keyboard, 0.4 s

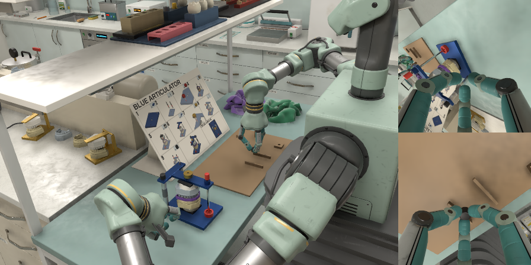R 157 695 1130, 0 100 0, 96 0 -29, 11, tips 0 -13 146, 13 7 146, -12 6 146. L -120 638 709, 28 75 60, -31 67 -68, 12, tips 0 15 147, 12 -7 146, -12 -7 147. Base. Camera 763, -3 48 88, 100 6 0

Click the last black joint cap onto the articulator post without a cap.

R> a71 r27 s51 e2 x11 thumb 0 -1 0 middle -1 0 0 L> s1
